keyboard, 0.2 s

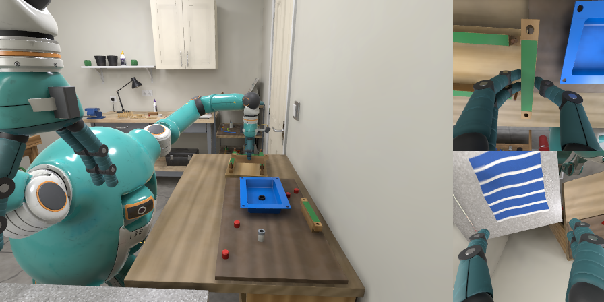R -199 144 260, 0 100 0, 25 0 97, 126, tips 0 -75 146, 12 74 147, -12 74 147. L 98 339 1001, 0 100 2, -11 2 -99, 14, tips 0 15 144, 12 -16 146, -12 -16 146. Base. Camera 454, 0 30 95, 100 0 0

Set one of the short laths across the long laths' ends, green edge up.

L> a6 f2 w38 x14
